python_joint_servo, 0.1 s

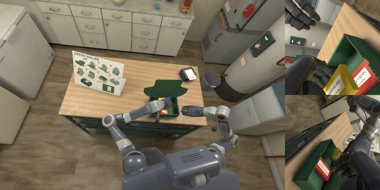R joints 61 73 -43 115 102 -96 -46, 400 -191 1071, 42 0 -91, 0 100 0, 63, tips 15 8 125, 21 85 125, 4 86 125, -12 86 122, -27 85 110. L joints 26 82 -69 103 70 -69 -24, 490 -25 1017, 50 3 -86, -4 100 1, 52, tips 15 -13 124, 21 -80 126, 3 -80 126, -12 -73 121, -28 -74 109. Torso joints 520. Base. Camera 88 239 1972, 45 -10 -89, -4 -100 9
right.servo_j([1.059, 1.281, -0.750, 2.007, 1.772, -1.678, -0.802])
right.gripper.move(0.063)
right.move_thumb(0.015, 0.008, 0.125)
right.move_index(0.021, 0.085, 0.125)
right.move_middle(0.004, 0.086, 0.125)
right.move_ring(-0.012, 0.086, 0.122)
right.move_little(-0.027, 0.085, 0.110)
left.servo_j([0.455, 1.425, -1.200, 1.799, 1.224, -1.205, -0.412])
left.gripper.move(0.052)
left.move_thumb(0.015, -0.013, 0.124)
left.move_index(0.021, -0.080, 0.126)
left.move_middle(0.003, -0.080, 0.126)
left.move_ring(-0.012, -0.073, 0.121)
left.move_little(-0.028, -0.074, 0.109)
torso.move(0.520)
base.move(0.000, 0.000, 0.000)

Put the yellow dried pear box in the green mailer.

right.servo_j([1.059, 1.282, -0.749, 2.008, 1.773, -1.677, -0.800])
right.gripper.move(0.062)
right.move_middle(0.005, 0.086, 0.125)
right.move_little(-0.027, 0.089, 0.109)
left.servo_j([0.379, 1.378, -1.229, 1.690, 1.239, -1.163, -0.489])
left.gripper.move(0.037)
left.move_thumb(0.016, -0.040, 0.118)
left.move_index(0.020, -0.063, 0.123)
left.move_middle(0.004, -0.069, 0.124)
